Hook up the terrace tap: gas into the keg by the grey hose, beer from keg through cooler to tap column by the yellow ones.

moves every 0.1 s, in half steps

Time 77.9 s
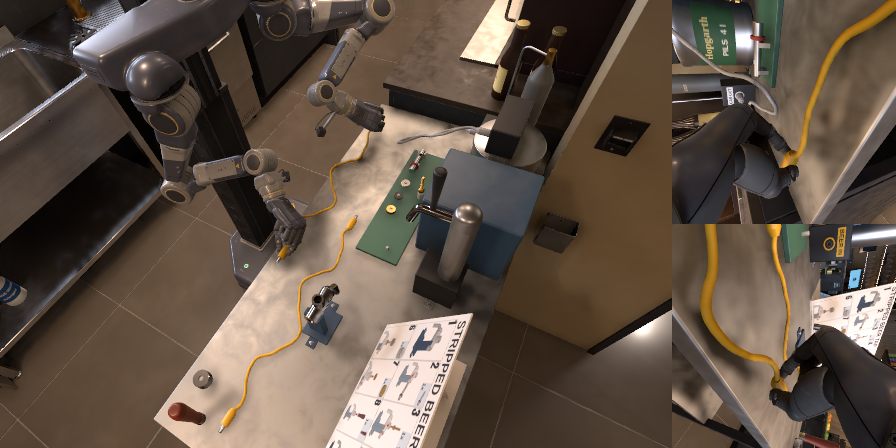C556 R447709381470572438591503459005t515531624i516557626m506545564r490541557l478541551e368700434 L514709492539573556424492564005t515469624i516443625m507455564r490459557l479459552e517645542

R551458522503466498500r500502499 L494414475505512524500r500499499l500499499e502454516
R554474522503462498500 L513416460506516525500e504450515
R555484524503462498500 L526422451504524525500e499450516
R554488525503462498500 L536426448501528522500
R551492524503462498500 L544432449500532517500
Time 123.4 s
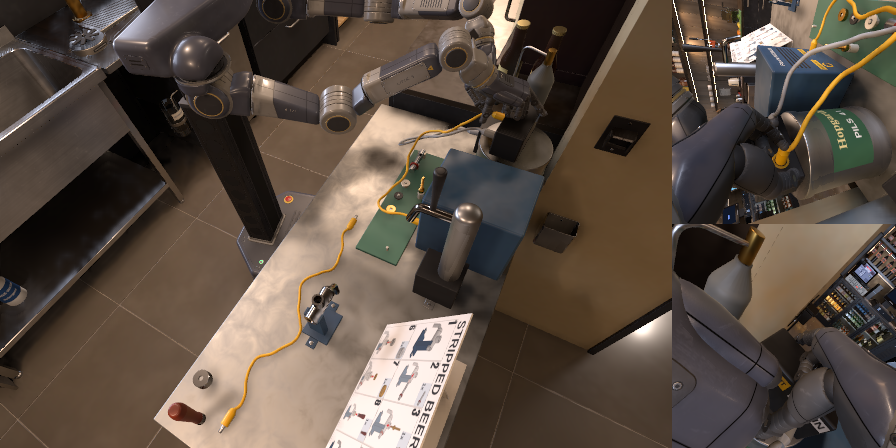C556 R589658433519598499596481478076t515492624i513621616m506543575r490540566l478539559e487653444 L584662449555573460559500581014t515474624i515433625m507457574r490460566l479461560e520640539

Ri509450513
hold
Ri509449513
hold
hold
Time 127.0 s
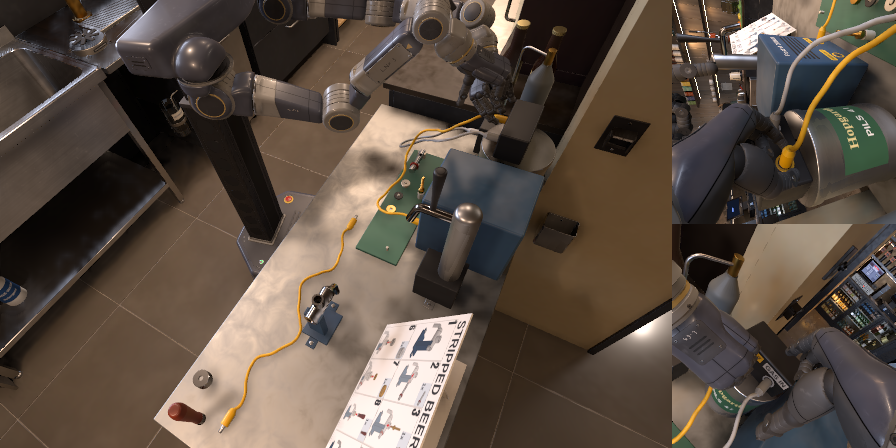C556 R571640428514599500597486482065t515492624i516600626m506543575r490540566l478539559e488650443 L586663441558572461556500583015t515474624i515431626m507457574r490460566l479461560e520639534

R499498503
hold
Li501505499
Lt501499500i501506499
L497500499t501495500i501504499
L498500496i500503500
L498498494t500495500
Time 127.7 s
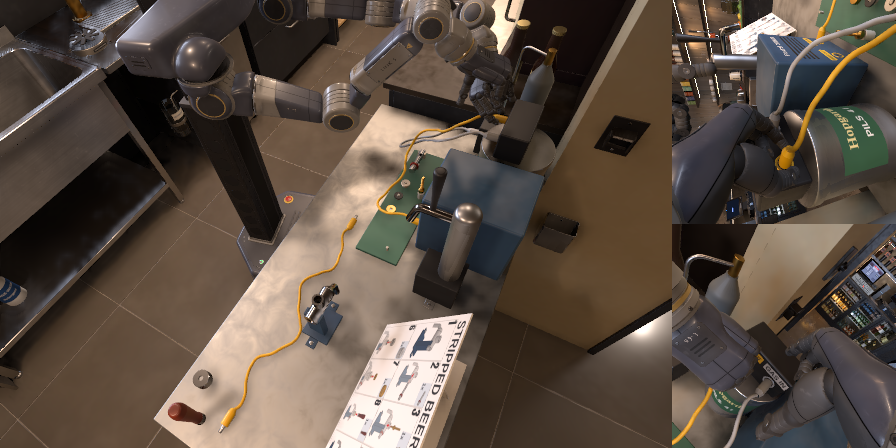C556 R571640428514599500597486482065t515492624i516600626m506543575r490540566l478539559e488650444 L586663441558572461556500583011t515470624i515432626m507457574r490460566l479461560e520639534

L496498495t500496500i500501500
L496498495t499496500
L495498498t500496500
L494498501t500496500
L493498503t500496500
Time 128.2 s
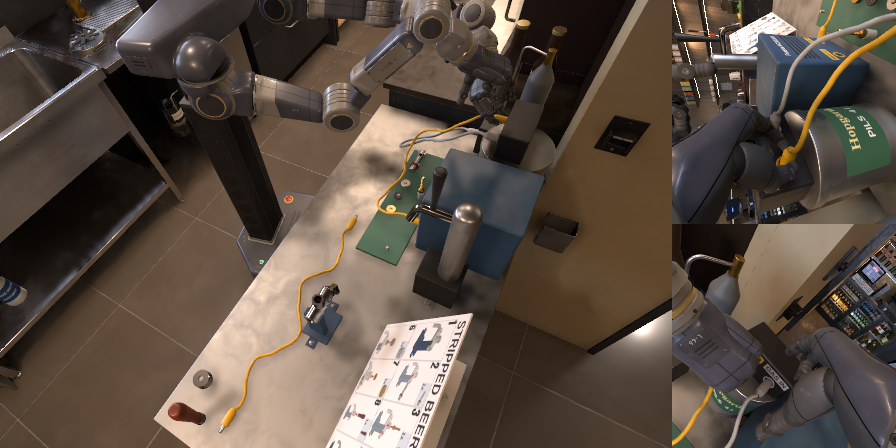C556 R571640429514599500597486482065t515492624i516600626m506543575r490540566l478539559e488650444 L586663440558572461556500583006t515466625i515433626m507457574r490460566l479461560e520639534

L492498501t500499499i500502499
Lt501493497i501509498m499500499r500500499l500500499
Lt502484494i503518495m500500497r500500497l500500497
Lt503475490i504525491l501500497
Li504523491m500500497r500500497
Lm500500497r500500497l501499497
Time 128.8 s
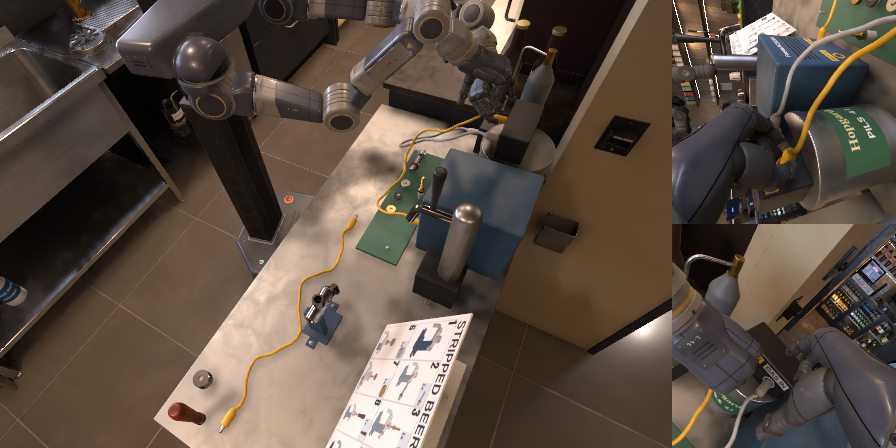C556 R571640429514599500597486482065t515492624i516600626m506543575r490540566l478539559e488650444 L585663440558572461556500583002t515463624i517437625m507456570r491460562l479461557e520639534

Lm500500497
L494498501m500500497r500500497
Lm500500497r500500497l500500498
hold
Lm500500497r499499498l500500498
hold
Rt500505500i499498500 Lt502483493i501516494r500499499
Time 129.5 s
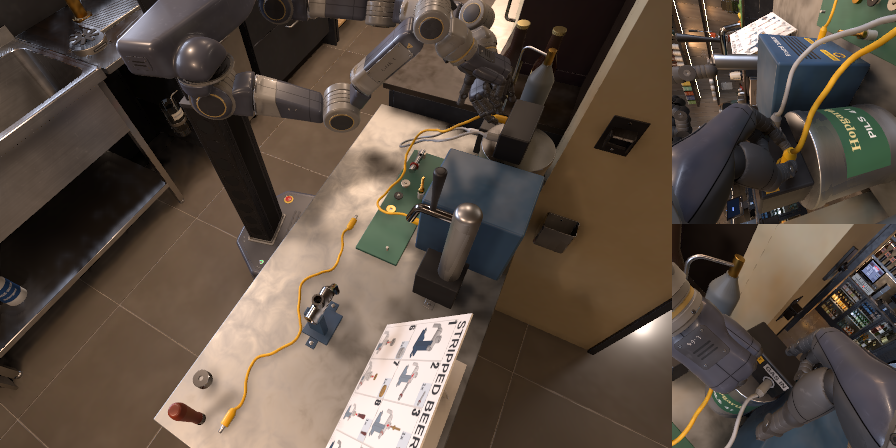C556 R571640429514599500597486482065t515492624i516600626m506543575r490540566l478539559e488650444 L585663440558572461556500583002t516463624i518437625m507456565r490459558l479460553e520639534

R495498498t500512500i499491500 L492496501t500495499i500505499m500500501r501500500
R492500497t500512500 L490496502t500501500i500499500m500500502r501501501l500500501
R489502496497500499500t500511500i500495499 L488492503t500502500i501498500r500501501
R484504494495500498500t500511500i500494499 L485488506t500503500i501496500
R472508486491502500500t500505500i500491500 L479480511t500504499i500495500
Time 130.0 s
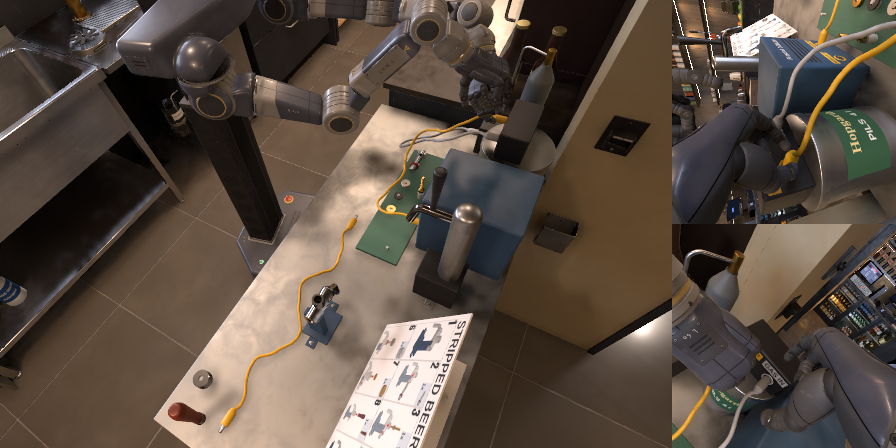C556 R569641427515599498597485482044t515507625i515589626m506543575r490540566l478539559e488652443 L583661440558572461556500583006t515467624i518435625m507456566r491460559l479460553e520639536

R457514475487504499500t500504500i500491500 L472474521500498500500t500516500i499486501m500500504r500500502l501501502e504494533
R438526462478504499500t500503500i500496500 L456466534500490500500t500519500i498485500m500500506r499499505l500501504e503492562
R419532450473504499500t500501500i500500499 L442466547500482500500i498490500m500500506e498494581
R411534445471504499500t500508499i501493499m500500499r500500499 L436478554501474502500m500500504r500500504l500500503e492494586
R410534443472504501500t500501500i500499500m499500500r500501500 L441494554499466503500r500500502e488484584
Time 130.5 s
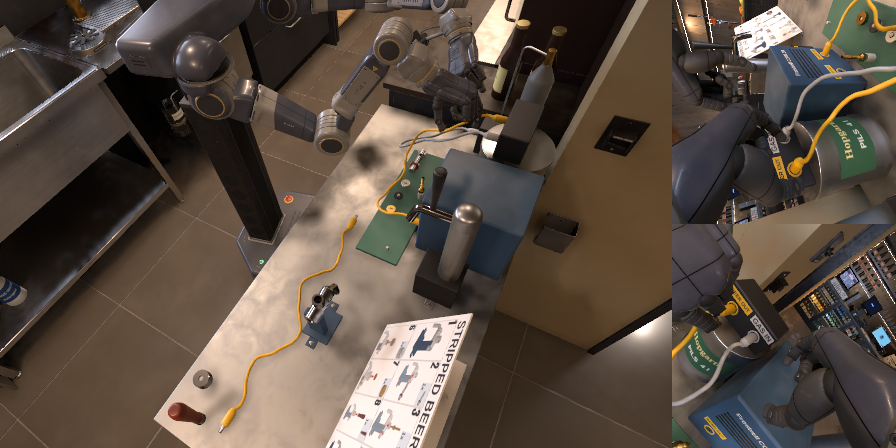C556 R552648415516596477596480482034t515513624i515581625m506543574r490540566l478539559e480668440 L572654451562572469545500589033t515486624i516419626m507457573r490460563l478461557e520637555

R412532442474504505500t501507500i501491500m500500499r500500499 L446506547499460503500m500500502r500500502l500500502e487482566
R413532440476506506500t500498500i500503500m500500501r500500501 L454514540499460503500r500500502l500500502e488480549
R415532439477504508500m501500500 L459518535499460503500
R415532439478504510500 L460522535501460502500
R415528439481506511500 L460522533501460502500
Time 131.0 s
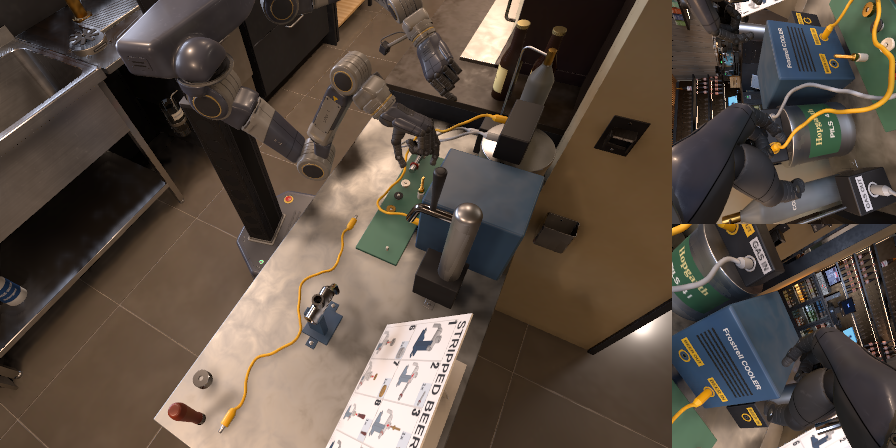C556 R528656398510589455597481483033t515514624i515580625m507543574r490540566l478539559e467684433 L560658464569572493509501600034t515487624i516419626m506457574r490460566l478461560e517632568

R415530439482504510500m499500500 L461522530501458502500
R415528439483504512500 L463524529501458502500
R414528437484506513500 L462526527501460502500
R416528436485506515500 L460526528503460501500
R417526438485504515500 L457526527503458501500
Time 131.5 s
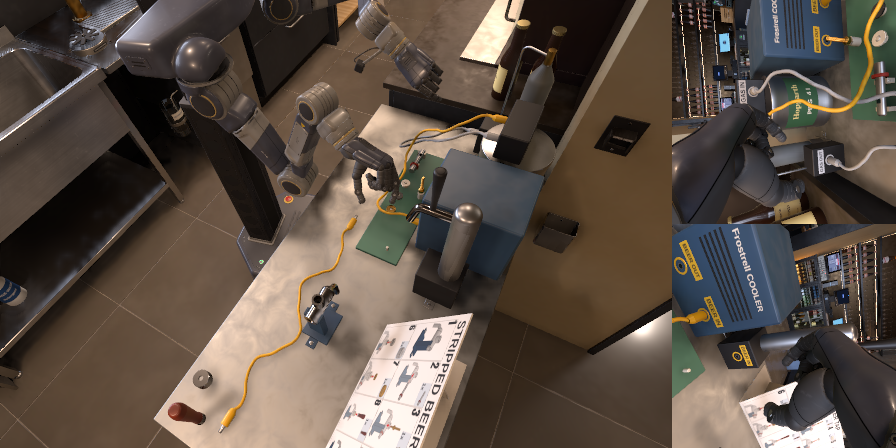C556 R504664380498581442597489481033t515514624i515581625m506543574r490540566l478539559e454693428 L549665473565573520471500596034t515487624i516419626m506457574r490460566l478461560e518634565

R416524436487504516500 L453528527504458500500
R417524438487506516500 L452528525504460500500e512502451
R427522447489506516500 L455524522504466500500e508500448
R442516456493504514500 L460520517504470500500
R458512468496504511500 L469514513503478501500
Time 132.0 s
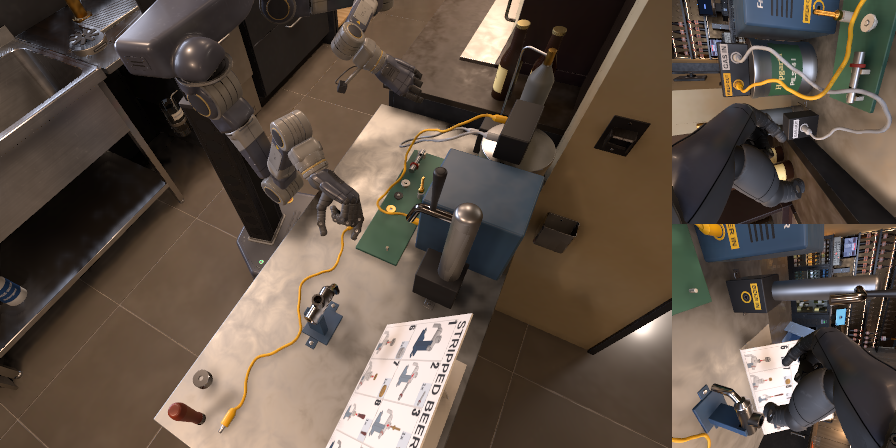C556 R483670364484573434597501477033t515514624i515581625m506543574r490540566l478539559e443698426 L537672480554572543440497580034t515487624i516419626m506457574r490460566l478461560e520636553

R472508480496502506500 L481510511502486499500
R485502491 L490504507
hold
hold
hold
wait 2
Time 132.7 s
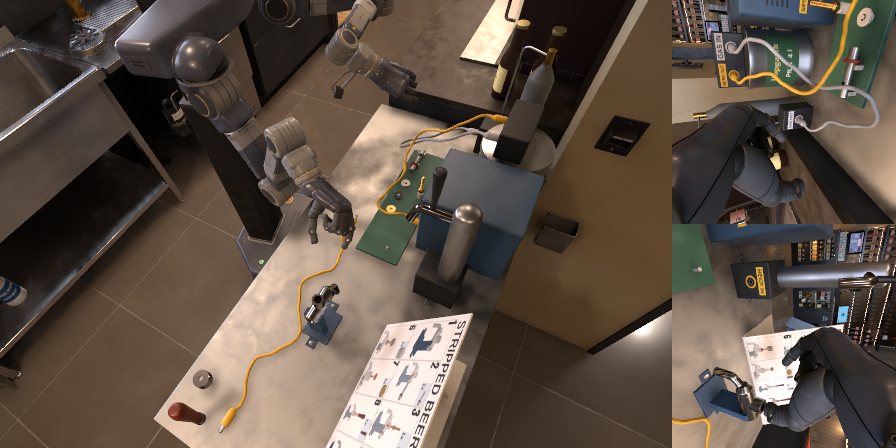C556 R480671361481572433597503476033t515514624i515581625m506543574r490540566l478539559e441698426 L535674481552572547435497576034t515487624i516419626m506457574r490460566l478461560e521637550

L501500502
hold
hold
L498500501
B499497499
B497489498
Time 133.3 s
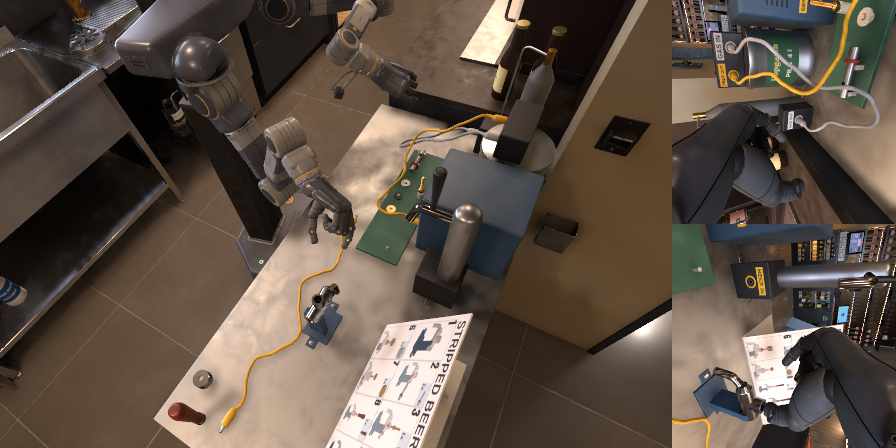C556 R479671361481572433597503476033t515514624i515581625m506543574r490540566l478539559e441698426 L535674481552572547435497576034t515487624i516419626m506457574r490460566l478461560e520637549

B495479497
B493469495
B490459492
B488451491
B487445490
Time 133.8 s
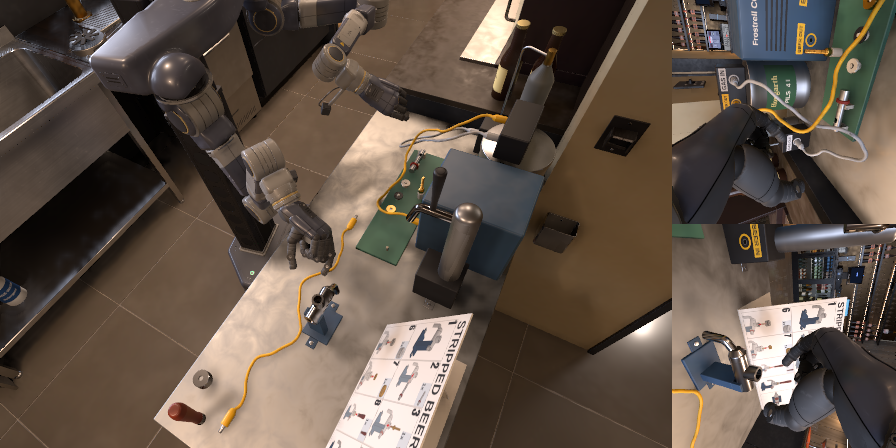C556 R466671343480572433597503474033t515514624i515581625m506543574r490540566l478539559e429698409 L525674462553572545437497578034t515487624i516419626m506457574r490460566l478461560e512637530

B485442490
B484439489
B485438489
B485439489
L500500500 B485442489
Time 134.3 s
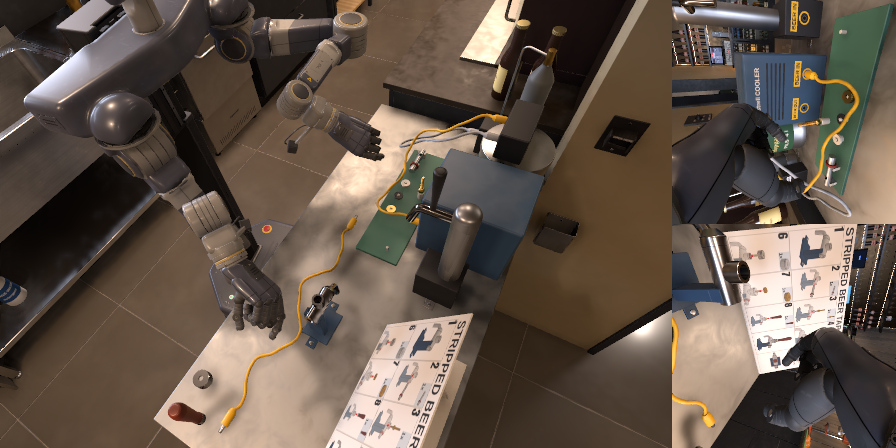C556 R444671314477572434596503471033t515514624i515581625m506543574r490540566l478539559e407698378 L507674431555572544440497580034t515487624i516419626m506457574r490460566l478461560e495637497

B487447490
B489453492
B490460493
B492469494
B495479496
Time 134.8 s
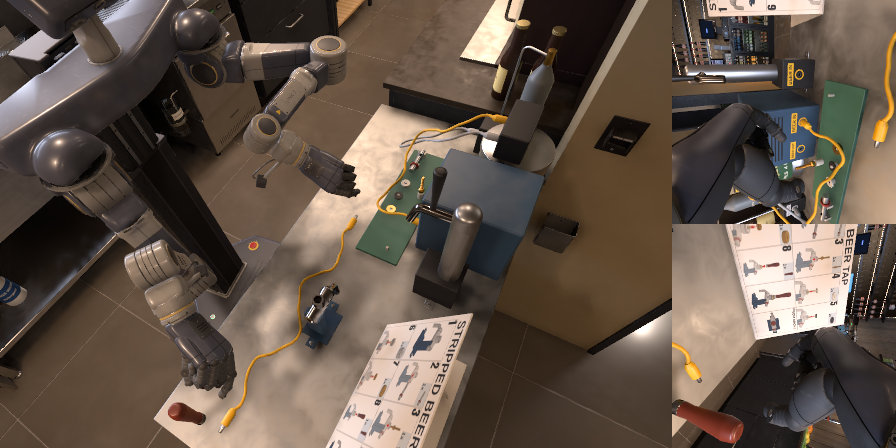C556 R424672289475572435594503467033t515514624i515581625m506543574r490540566l478539559e391698357 L490674404556571542443497582034t515487624i516419626m506457574r490460566l478461560e482637473

B498490498
hold
hold
hold
hold
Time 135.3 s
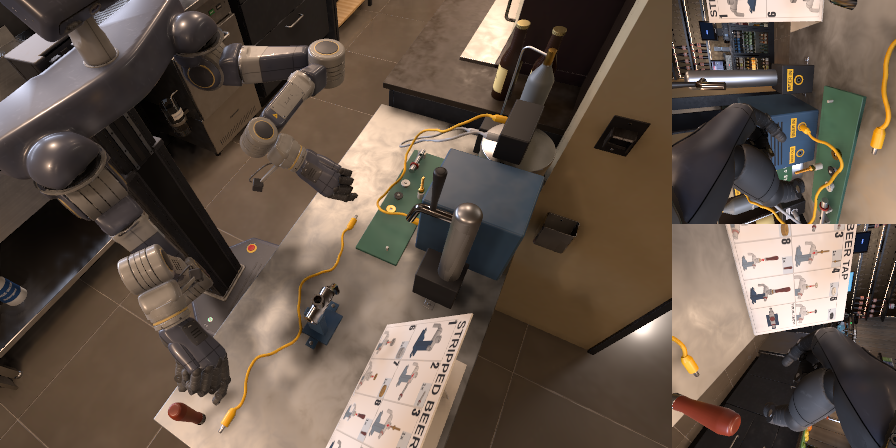C556 R422671287475572435594503467033t515514624i515581625m506543574r490540566l478539559e389698355 L489674401556572541443497582034t515487624i516419626m506457574r490460566l478461560e481637470

hold
hold
hold
hold
R501516502500504500500 L501516502500494500500
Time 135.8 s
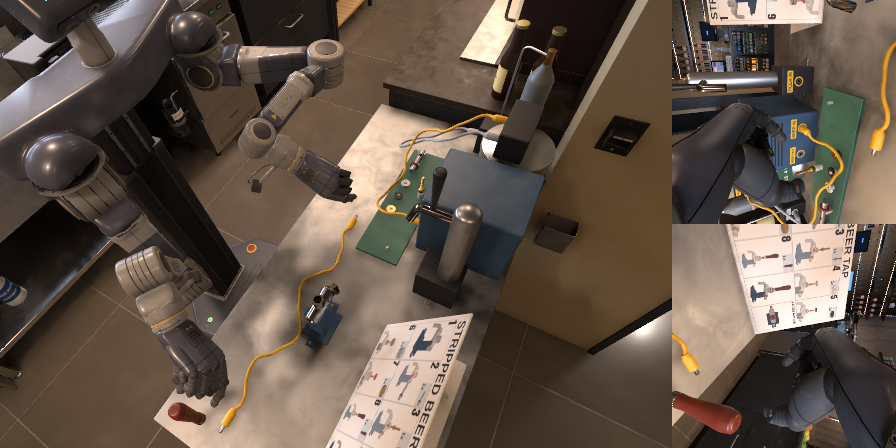C556 R421671286475572435594503467033t515514624i515581625m506543574r490540566l478539559e389698355 L488674400556572541443497582034t515487624i516419626m506457574r490460566l478461560e481637470

R500540500500508500500 L500536500500486500500
R502562499500512500500 L499558498500482500500
R503578498500516500500 L501574497500478500500
R504586500500516500500 L502580499500478500500e490542474
R504584500500514500500 L502578499500480500500e489538476
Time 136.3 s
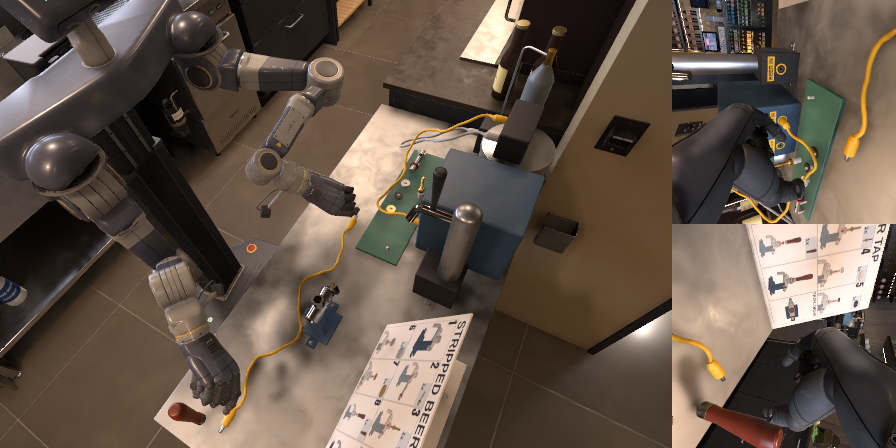C556 R422689286467572439589504456033t515514624i515581625m506543574r490540566l478539559e377703366 L488691400548572551430496571034t515487624i516419626m506457574r490460566l478461560e479646463

R503574501500510500500 L502568499500484500500e489534481
R500562500500506500500 L500558500498490501500e489532488
R498546501499504498500 L498542501498494501500e492522493
R499530503 L498528501500496500500
R499514503
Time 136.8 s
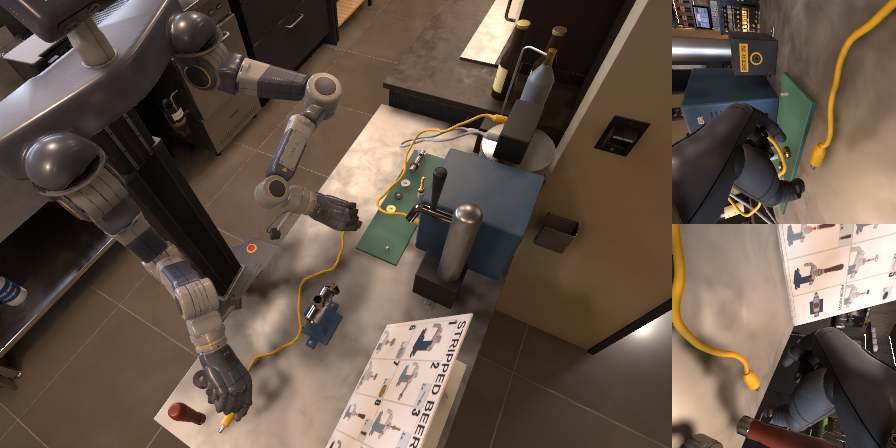C556 R422705286463572441587503450033t515514624i515581625m506543574r490540566l478539559e369704372 L489705400542572555423496564034t515487624i516419626m506457574r490460566l478461560e476653460

L498502501
hold
hold
R498508497t500505500i500495500 L500510504t500495500i500505500
R497518495499500503500 L504520507499502498500
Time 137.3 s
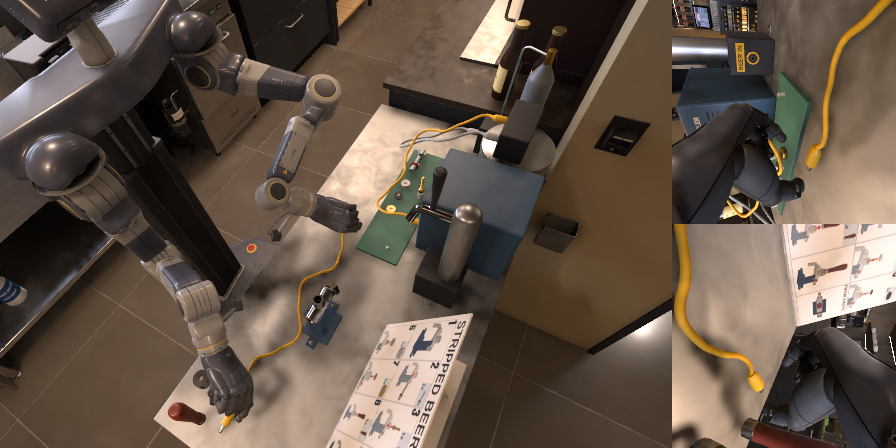C556 R422707285463572441587503450030t515515624i515578625m506543574r490540566l478539559e368704372 L489707400542572555423496564031t515485624i516422626m506457574r490460566l478461560e476654460

R495526496 L504526507t500495500
R495530496t500504500i500496500 L503530505500502500500t500496500i500505500
R496530497t500503500i500496500 L500530504t500496500i500505500
R497524499t500503500i500496500 L497524504t500496500i500505500
R498516501t500503500i500496500 L498516501t499496500i499505500
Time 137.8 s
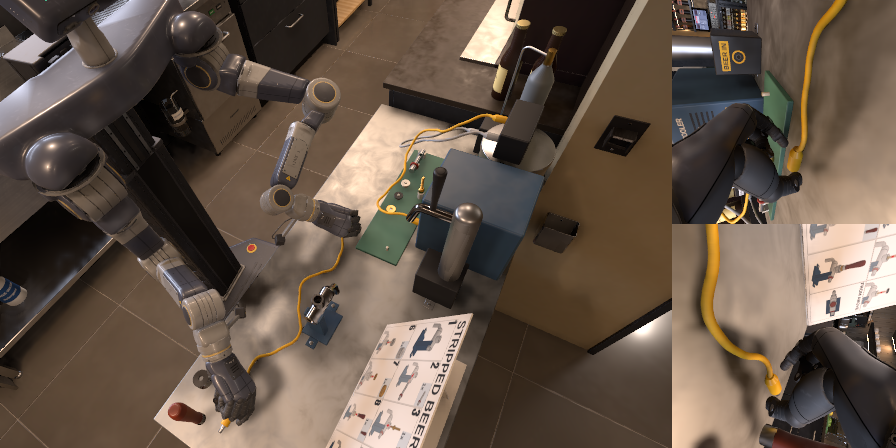C556 R421714284463571441587504450022t515521624i515573625m506543574r490540566l478539559e366704374 L490715401543572555424497565021t515479624i516429626m507457574r490460566l478461560e475658461

R498512501t500504500i500496500 L498512501t499496500i499505500
R499506503i500496500 L498506501t500496500i500505500
Rt500504500i500496500 Lt500496500i500506500
Rt500504500i500496500 Lt500495500i500506500
Ri500496500 Lt500495500i500506500
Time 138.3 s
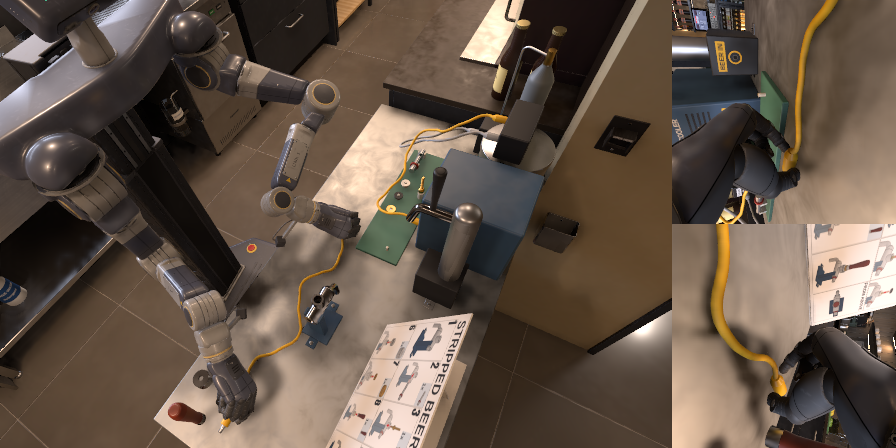C556 R421716284463572441587504450014t515526624i516568625m506543574r490540566l478539559e365704375 L490716401543572555424497565011t515473624i515437626m507457574r490460566l478461560e474659461

Rt500504500i500496500 Lt500495500i501506500
Rt500504500i500496500 Lt500495500i501506500
Rt500504500i500496500 Lt500499500i500502500
Rt500504500i500496500 Lt501488496i502514495m500500498r500500499l501500499
Rt500504500i500495500 Lt503475490i505525488m500500497r500500497l501500497
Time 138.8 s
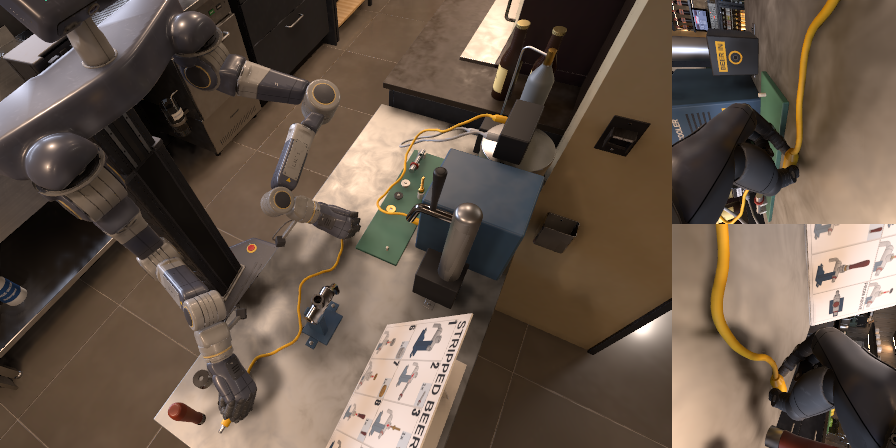C556 R421716284463572441587504450007t515531624i516562626m506543574r490540566l478539559e365704375 L490716401543572555424497565006t515470624i516442626m507457574r490460566l479461559e474658461

Rt500504500i500495500 Lt504467485i507532483
Rt500505498i500494498r500500499 Li506530484m500500497r500500497
Rt502517494i503483493m500500497r500500497l501500498 Lt504467485i506530484m500500497r500500497l501500498
Rt503529487i505472486 Lm500500497l501500498
Rt504532485i506470485r500500497l501500497 Li506531484m500500497r500500497l500500498
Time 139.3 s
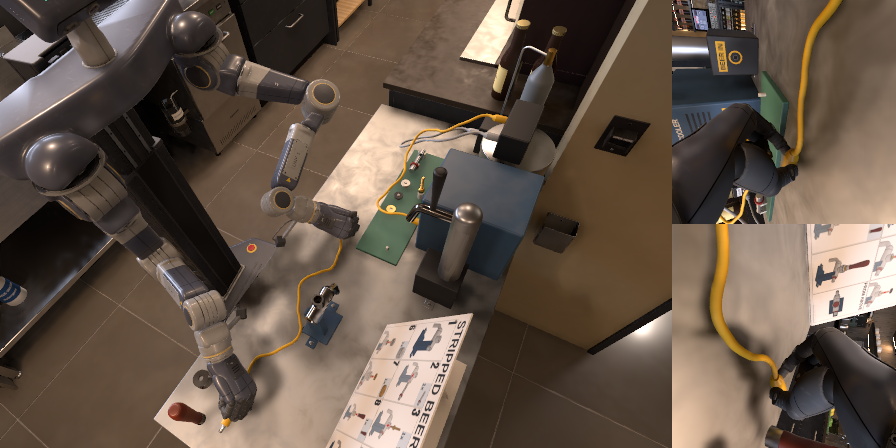C556 R421716284463572441587504450003t515533624i517559625m506543572r490540564l479539558e365704375 L490716401543572555424497565004t515468624i516443625m507456569r490460561l479461556e474658461

R499496503t503532486m501500497r500500497 L499496503m500500497r500500497l500500498
R498476508t504531486i505470485m501500497r500500497l501500498 L499480503500502500500e506486503
R499450519503496501500m500500497r500500497l500500498 L500460504502504503500t505468486m500500497r500499497l500499498e511474508
R504432548505488502500m500500497r500500497l500500498 L503440510510510513500e516460516
R510426575506480503500 L508428514516516521500
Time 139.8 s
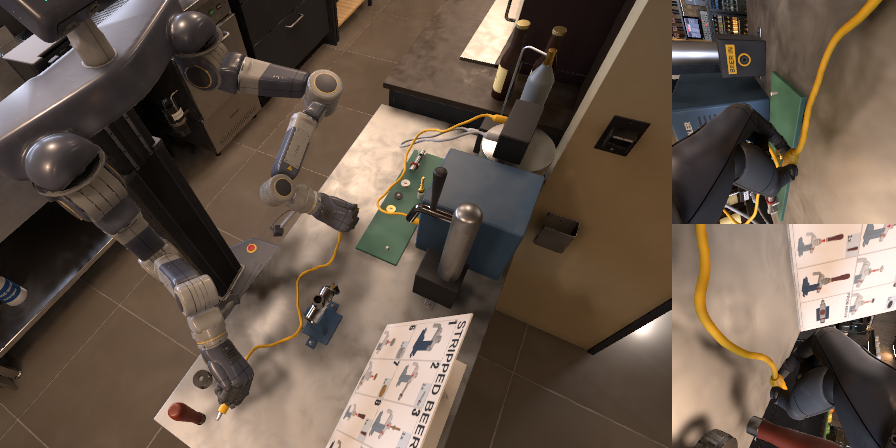C556 R422705291466573440590506456003t515534624i516559625m506544568r490540560l479540554e366704374 L490706402542572556428488569004t514468624i516442625m507456565r491459557l479460553e477653463

R518432593507474505500m500500497r500501497l500501498 L513432516519520522500m500499498r499499499l500499499
R527444602510470506500 L516446516522524520500
R532456603510468506500m500500497l500501498 L519460517522526520500
R537466603509466504500 L520468516522526520500t506468486m500500499r500499499l500499499
R542474605509464504500m500501498r500501499l500501499 L520472516523526517500
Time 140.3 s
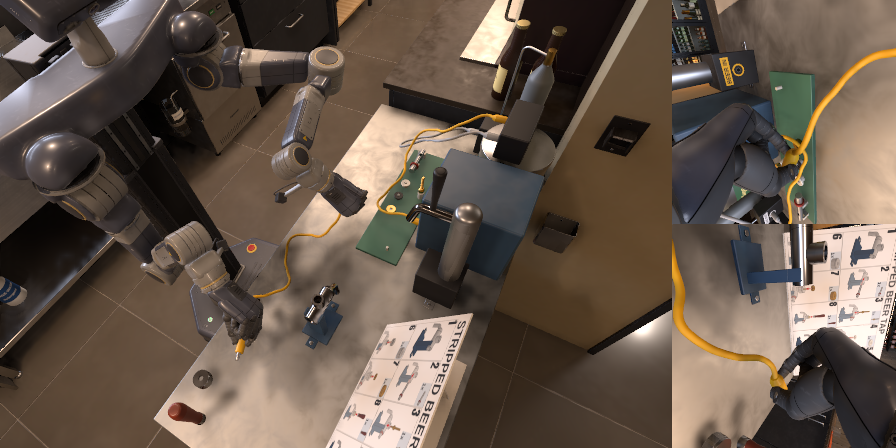C556 R432692319481576438598512485003t515534624i516559625m507544564r490541557l478541552e369704372 L496693406542567561451461578004t514468624i516442625m507455563r490458556l478458551e480642470

R547478604509462504500 L519476517522528515500
R550484602508460502500 L521482518522530515500e504470519
R556488600509460500500m500501499r499501499 L523486517523530512500
R561492597508458498500 L523488517522532511500
R565498592506458499500 L523492517521532509500
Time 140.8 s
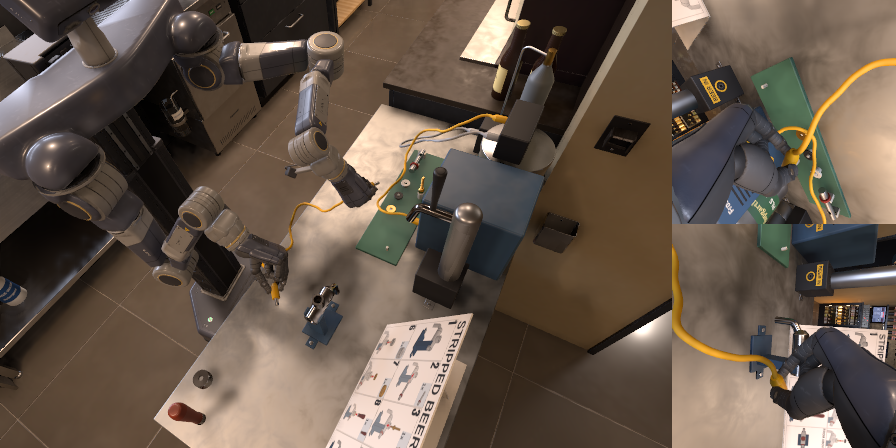C556 R448689346504580440596513525004t515534624i516559625m507545563r490542556l478542551e376704370 L503689411552560561480440577004t515468624i516442625m507455563r490458556l478458551e481635475

R571502586505458497500 L526496518520532507500
R575506582505458497500 L526498518519534505500
R580512574506458494500 L528502517517534506500
R585516567505458493500 L530504517516536505500e498486517
R591520557504460491500 L530508517517536502500
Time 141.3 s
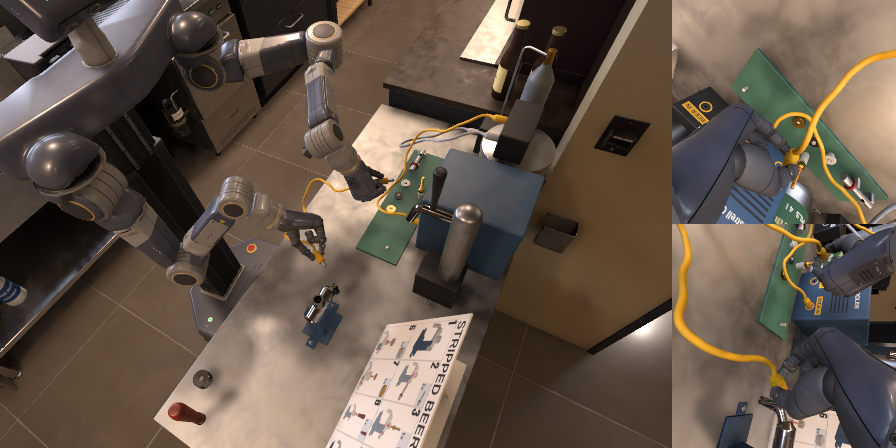C556 R469692366527582449581509558004t515534624i516559625m507545563r490542556l478542551e386702368 L511689415566554552505428569004t515468624i516442625m507455563r490458556l478458551e480631480

R597522547502462492500 L532512516516536500500
R603526532501464490500 L537518516513536499500
R604530518502466487500 L541524516513538499500
R605534499502470487500 L548530512512538498500
R604534481500476488500 L553538509510536497500
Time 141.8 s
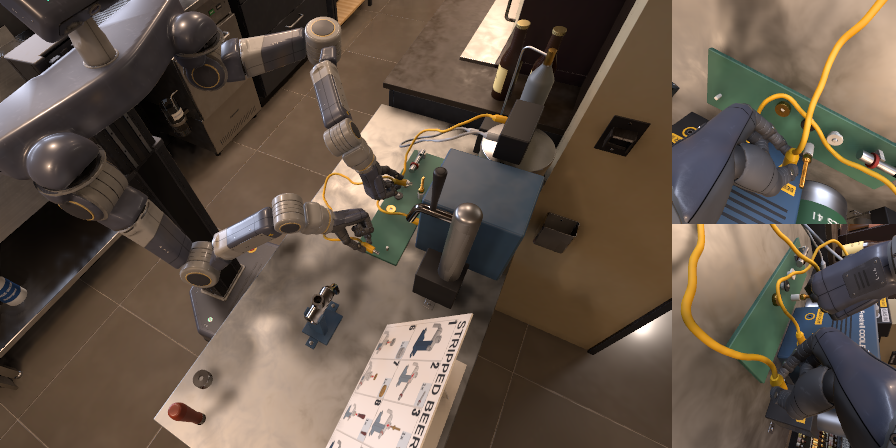C556 R499699374548579462559503581004t515534624i516559625m507545563r490542556l478542551e397698365 L523695418582547532526419553004t515468624i516442625m507455563r490458556l478458551e479632487

R591528470500484491500 L551540501507528496500e498512505
R572522465501490493500 L544538496503520498500
R550514467501496493500 L531528494502512499500
R531506474 L518518495
R515502485 L505508497
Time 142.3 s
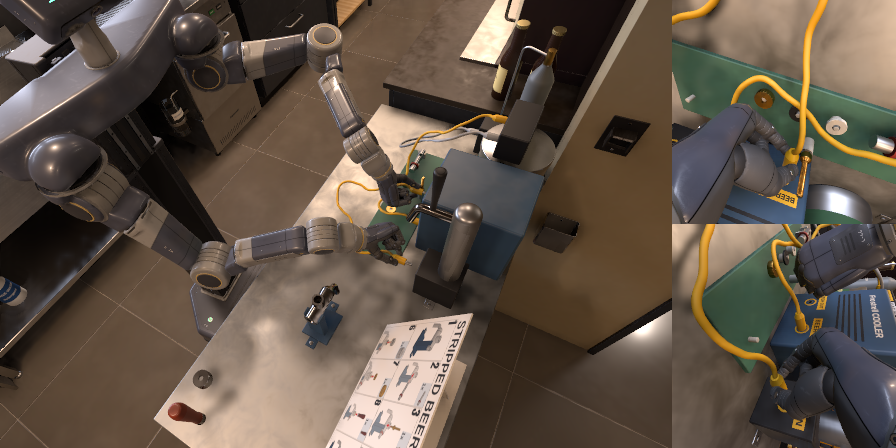C556 R518705367555576466551500586004t515534624i516559625m507545563r490542556l478542551e407692362 L535705417587545520532417545004t515468624i516442625m507455563r490458556l478458551e479636486

hold
hold
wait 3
R496498497 L497498499
L496496497t506468485r500499500
hold
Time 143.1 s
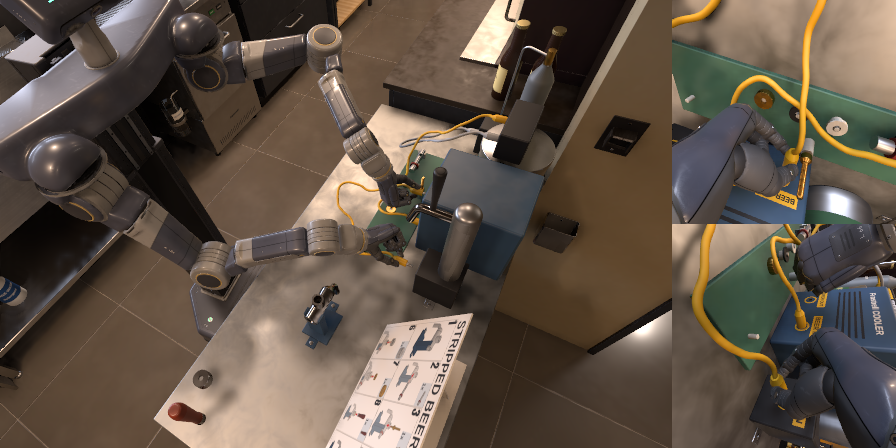C556 R518705367556576466552500586004t515534624i516559625m507545563r490542556l478542551e407692361 L534705417587545520532417545004t515468624i516442625m507455563r490458556l478458551e479636486

R499498498500498500500
hold
hold
hold
R501500497 L503500498502508499500
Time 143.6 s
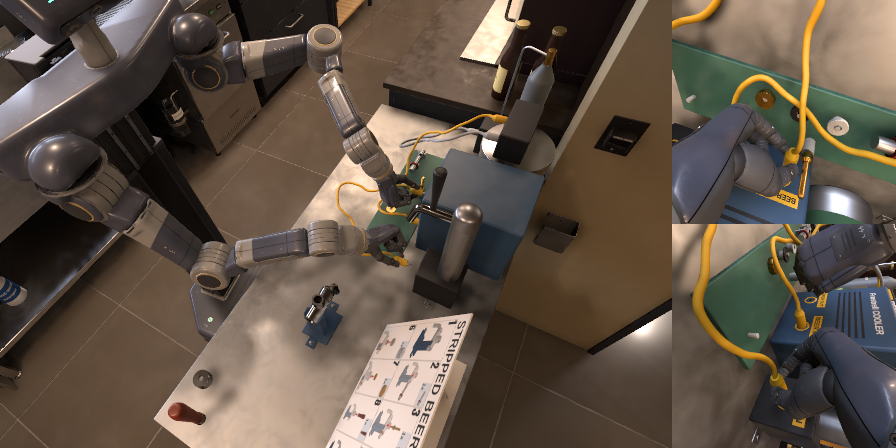C556 R518705366556576467551500586004t515534624i516559625m507545563r490542556l478542551e407692361 L534704417587545520533417545004t516468624i516442625m507455563r490457556l478458551e479636486

R506500494500498500500 L507502496501514497500
R508500493 L510502494499510498500
R508500493 L511500491500506500500
R508498493 L510500492500504500500
R508498493 L508498493
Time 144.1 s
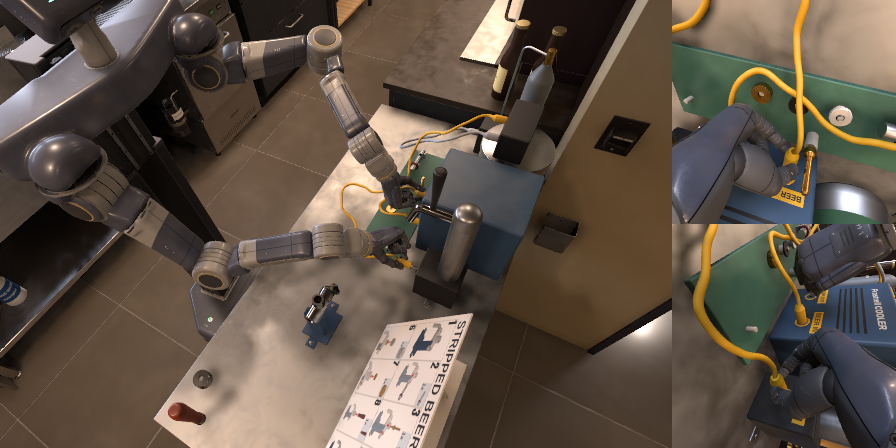C556 R521705365556576467550500587004t515534624i516559625m507545563r490542556l478542551e409690360 L538705415589544513535416542004t516468624i516442625m507455563r490457556l478458551e479637486

R506498494 L506498494
R504498495 L506498494
R504500495 L505498497
R503498498 L503498496
R502498499
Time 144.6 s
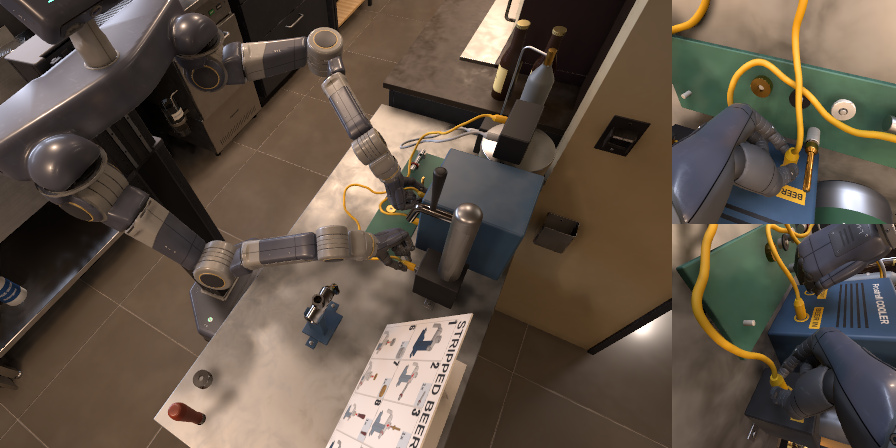C556 R523706364556576467550500587004t515534624i516559625m507545563r490542556l478542551e411689360 L540705414589544513535416542004t516468624i516442625m507455563r490457556l478458551e479638484

L501498497
hold
hold
R503498496 L503496498
R507498492 L507496496
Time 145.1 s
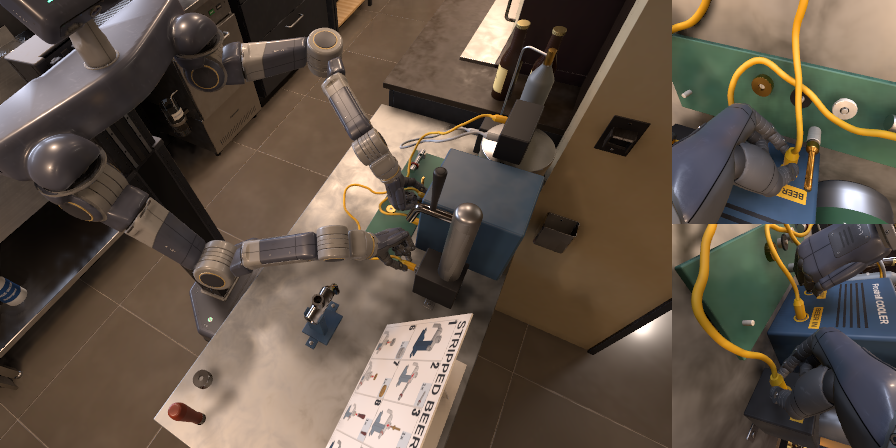C556 R523705364556576467550500587004t516534624i516559625m507545563r490542556l478542551e411689360 L540705413589544513536416542004t516468624i516442625m507455563r490457556l478458551e479638483

R509498488 L512494493
R510498485 L516494491
hold
R508502493 L511498496t504469487i506532483
R502500499 L502500499
